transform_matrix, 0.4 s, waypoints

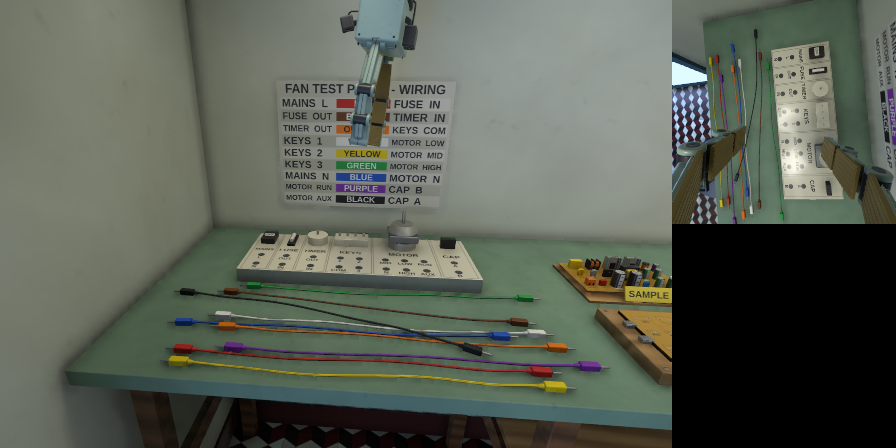R 359 -746 314, 12 13 -98, -22 -96 -16, 120. Base. Camera 361 2 416, 8 -93 -36, -100 -8 1
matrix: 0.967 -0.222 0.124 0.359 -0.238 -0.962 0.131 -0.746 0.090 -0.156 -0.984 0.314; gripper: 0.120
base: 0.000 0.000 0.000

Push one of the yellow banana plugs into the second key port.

matrix: 0.939 -0.293 0.182 0.368 -0.325 -0.928 0.182 -0.731 0.116 -0.230 -0.966 0.305; gripper: 0.059
